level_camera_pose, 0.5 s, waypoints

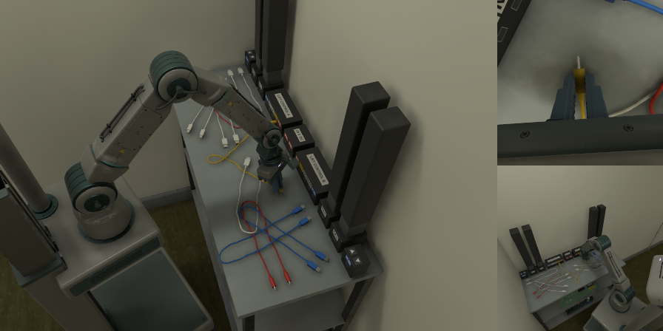R 94 1143 824, 19 97 -13, -56 0 -83, 11. Base. Camera 1168, 0 78 62, 100 0 0
R524786456519597487444500417011 B500500500

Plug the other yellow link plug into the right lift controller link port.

R526777461526596497487501401000
